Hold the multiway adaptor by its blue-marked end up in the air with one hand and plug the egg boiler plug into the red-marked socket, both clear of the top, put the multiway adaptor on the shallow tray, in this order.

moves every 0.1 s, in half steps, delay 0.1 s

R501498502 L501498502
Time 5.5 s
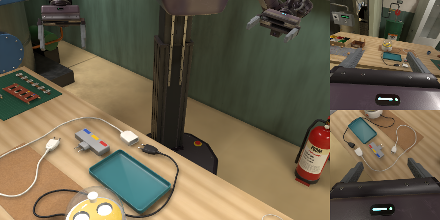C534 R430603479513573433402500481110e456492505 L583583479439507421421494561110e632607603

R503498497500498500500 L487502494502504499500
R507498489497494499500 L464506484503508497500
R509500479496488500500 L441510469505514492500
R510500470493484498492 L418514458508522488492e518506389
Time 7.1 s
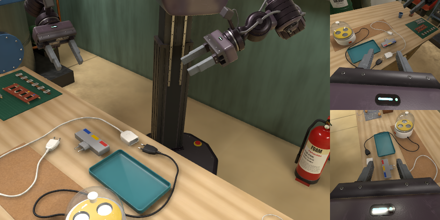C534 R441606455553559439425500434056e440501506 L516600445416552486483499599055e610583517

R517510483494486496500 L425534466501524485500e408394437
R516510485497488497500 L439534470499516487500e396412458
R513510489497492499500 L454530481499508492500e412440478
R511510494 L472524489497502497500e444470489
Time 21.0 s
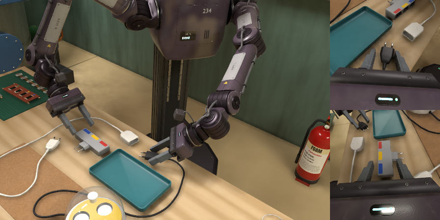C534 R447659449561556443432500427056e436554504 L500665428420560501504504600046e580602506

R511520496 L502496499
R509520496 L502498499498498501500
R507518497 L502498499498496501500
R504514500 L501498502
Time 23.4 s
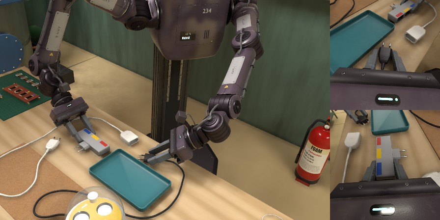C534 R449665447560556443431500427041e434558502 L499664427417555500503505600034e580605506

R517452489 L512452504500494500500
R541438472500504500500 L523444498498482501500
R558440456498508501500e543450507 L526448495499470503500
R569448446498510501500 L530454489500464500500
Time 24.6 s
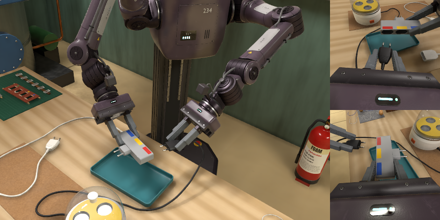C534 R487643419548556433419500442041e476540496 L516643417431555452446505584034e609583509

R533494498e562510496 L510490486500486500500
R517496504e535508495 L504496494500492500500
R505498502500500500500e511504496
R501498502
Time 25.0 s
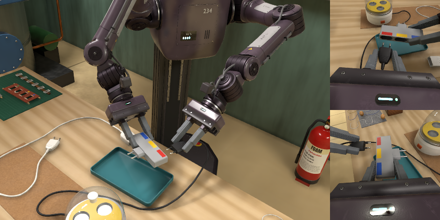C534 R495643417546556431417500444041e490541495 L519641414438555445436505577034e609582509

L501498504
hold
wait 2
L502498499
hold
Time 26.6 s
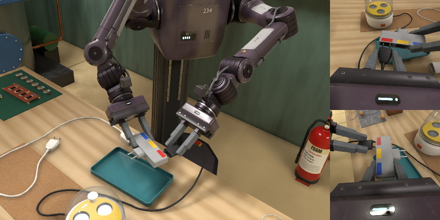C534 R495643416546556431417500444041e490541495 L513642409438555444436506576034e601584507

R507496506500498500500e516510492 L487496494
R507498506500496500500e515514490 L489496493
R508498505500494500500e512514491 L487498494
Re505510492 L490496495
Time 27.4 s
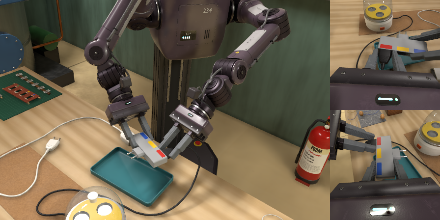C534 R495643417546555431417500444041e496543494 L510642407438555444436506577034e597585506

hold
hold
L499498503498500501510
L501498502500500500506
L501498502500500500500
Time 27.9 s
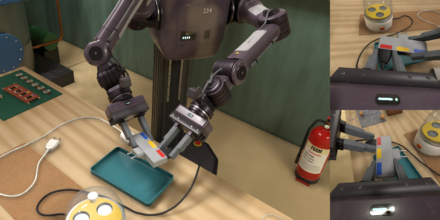C534 R494643417546555431417500444041e496544494 L510642407438555444436505577034e597585506

R503496503500498500500
R505498502
L505504509504508500500
R505498502500500500500e513510495 L515514516512518498500
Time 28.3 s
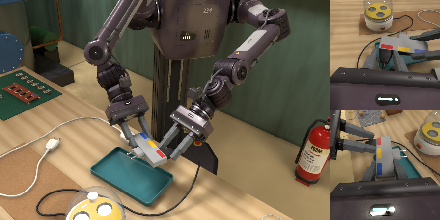C534 R494643417546556431417500444041e496544494 L510642407438555445436505577040e597586506

Re517512494 L518516514514518497500
R501496502
hold
L500498506
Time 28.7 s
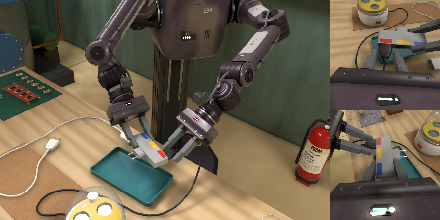C534 R495643417546556431417500444041e498544494 L512644408433560455444500583040e597586506

L502498506500500500486
hold
hold
hold
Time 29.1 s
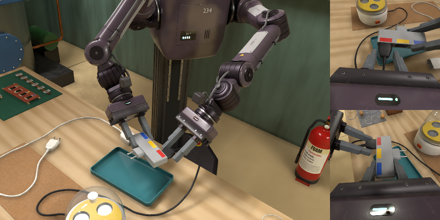C534 R495643417546556431417500444041e498544494 L512644409433560455444500583036e597586506

hold
R504498505499498498500 L498498501
R509498507499494498500e507512491 L493496498500500500493
R515496511499490498500e514516491 L490496497498500501504
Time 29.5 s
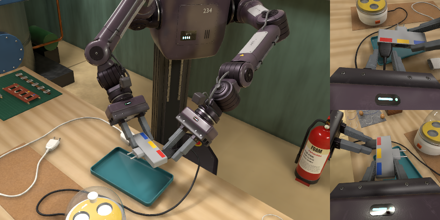C534 R495643417547556431417500444041e499545493 L512644408434560456444500583032e596586506

R519496512499488498500e511516489 L490496495
R522498513501488497500e504514488 L487496494
R523498515502486495500 L482496492
L482496492
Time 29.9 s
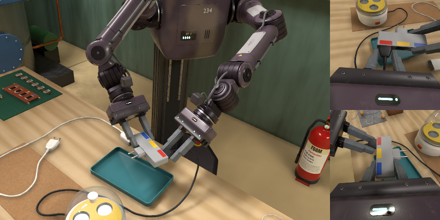C534 R495643417546556431417499444041e502546493 L511644407433560456445500583032e594587506

hold
R519498512501488497500 L490496497
R514498510501492497500 L496496501
R506498504501496497500 L500498504
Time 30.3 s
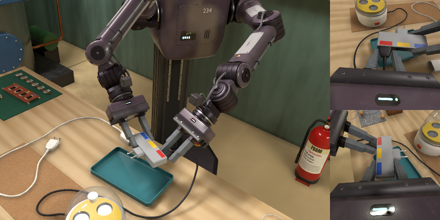C534 R495643417546556431417499444041e502546493 L510644407433560456445500584032e593587505

R498498501499502498500e508514493 L502498506
R496498500e515514494 L502500506
Re507508497
R497496499 L504498505
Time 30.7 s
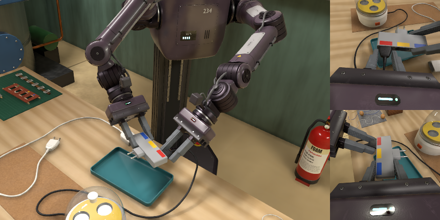C534 R495643417547556431417500444041e503548492 L510644407433559455444500583032e594587506

R497496499498504501500
hold
L501498504500500500500
hold
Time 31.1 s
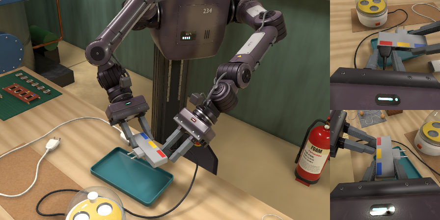C534 R495643417546556431417500444041e503548492 L510644407433559455444501583032e594587506

hold
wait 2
L501498504
hold
hold
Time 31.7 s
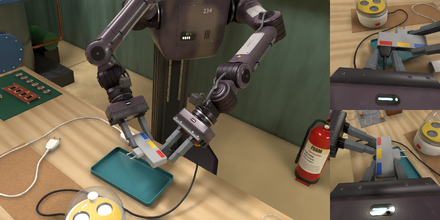C534 R494643416546556431417500445041e504548492 L510644407433559455444500583032e594587506

hold
L504498505500500500520
hold
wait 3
L501496504
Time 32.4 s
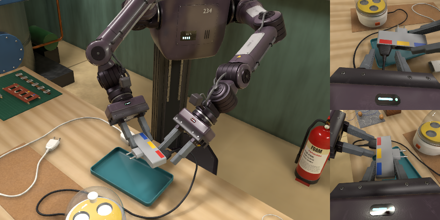C534 R494643416545556430416499445041e504548493 L510644407433559455444500583052e594587506

L505490507
R504498505500498500500 L518472513
R500502504 L534454521500500500510
R481518501500502500500 L553438531
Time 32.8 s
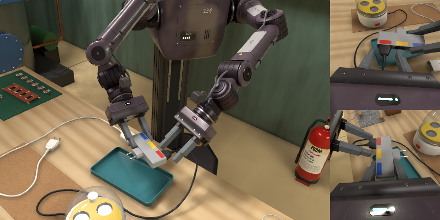C534 R494643416546556431417500445041e504548493 L512642408433559455444500583052e597585506

R464536495499504498500 L566434539500500500535
R459554492499508498500e472550455 L573438541
R464562495499508498500e493562458 L571444541502500499538
R482556498 L568454538
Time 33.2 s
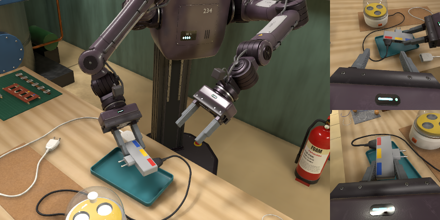C534 R487653415543555429414501448041e499558484 L527627417434559454444501583088e617573514

R496544501 L557462532500502500515
R500534504 L542472525
R500526504e510530488 L526484518
R499512503 L512492508
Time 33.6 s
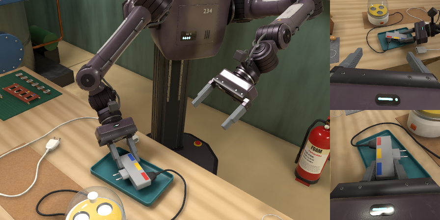C534 R485663414543555428414501449041e498565480 L538620423433559455444501583110e626569520

R501502502
hold
L501498504
R501498502501502502510 L503498503
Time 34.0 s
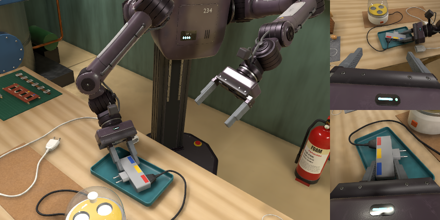C534 R485664414543555429414501449041e498566480 L539620423433560455444500583110e626569520

R501498502501502502507
hold
hold
R500492504
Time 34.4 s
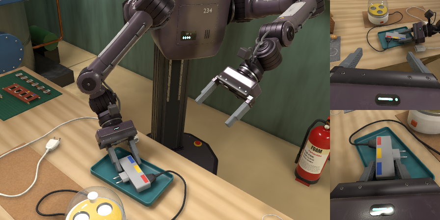C534 R485664414543555428414501449051e499566480 L539619423433560455444500583110e626569520

R498474507
R494454513
R488436526
R483426534500500500531
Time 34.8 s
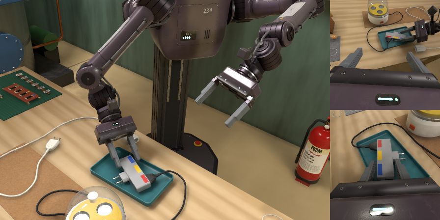C534 R484659415542555428414501450048e500562482 L539620423433560455444500583110e626569520

R479426540e482440532
R477432541500498500540e461430538
R478442538500498500540e461438538
R484454532500500500540e465448537
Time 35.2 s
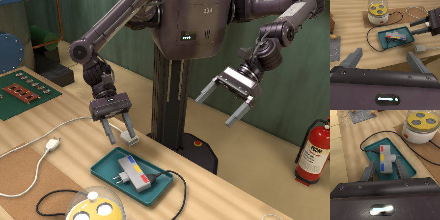C534 R480643423542555428414500449055e496549489 L539620423433560455444500583110e626569520

R490468523500500500540e473462530
R493480515500500500526e482480520
R497490508
hold
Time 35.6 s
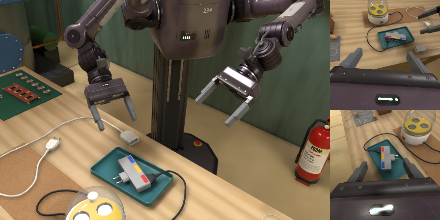C534 R477636428542555428414500449088e490540496 L539620423433560455444500583110e626569520

hold
hold
hold
hold
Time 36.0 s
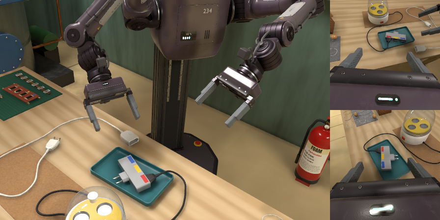C534 R477635429542555428414500449110e490540497 L539620423433560455444500583110e626569520

R501498504
hold
hold
hold
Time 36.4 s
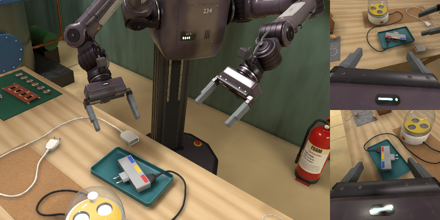C534 R477635429542555428414500449110e490540497 L539619423433560455444500583110e626569520

hold
hold
hold
